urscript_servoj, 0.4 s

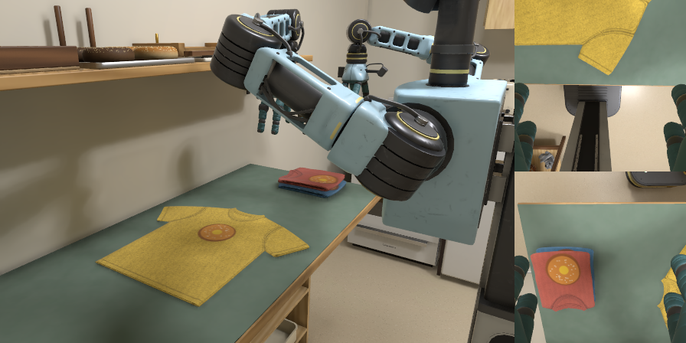R joints 16 108 7 114 -64 103 115, 352 -395 1122, 0 0 -100, 0 100 0, 112, tips 19 -66 131, 19 66 131, -19 66 131, -19 -66 131. L joints 118 5 -90 80 -63 97 -13, 408 -56 1131, 0 0 -100, 0 -100 0, 112, tips 19 66 131, 19 -66 131, -19 -66 131, -19 66 131. Torso joints 682. Base. Camera -42 747 1315, 52 -79 -32, -84 -54 -1
servoj([0.2718, 1.8831, 0.1245, 1.9854, -1.1202, 1.8016, 2.0149]) # right
rq_move(0) # right
set_thumb([0.019, -0.066, 0.131]) # right
set_index([0.019, 0.066, 0.131]) # right
set_middle([-0.019, 0.066, 0.131]) # right
set_ring([-0.019, -0.066, 0.131]) # right
servoj([2.0607, 0.0865, -1.5631, 1.3940, -1.0965, 1.7002, -0.2299]) # left
rq_move(0) # left
set_thumb([0.019, 0.066, 0.131]) # left
set_index([0.019, -0.066, 0.131]) # left
set_middle([-0.019, -0.066, 0.131]) # left
set_ring([-0.019, 0.066, 0.131]) # left
set_torso([0.682])
set_base([0.000, 0.000, 0.0000])

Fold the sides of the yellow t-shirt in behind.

servoj([2.0463, 0.1669, -1.5937, 1.5019, -1.1053, 1.6587, -0.1117]) # left
rq_move(64) # left
set_thumb([0.019, 0.047, 0.132]) # left
set_index([0.019, -0.048, 0.132]) # left
set_middle([-0.019, -0.048, 0.132]) # left
set_ring([-0.019, 0.048, 0.132]) # left
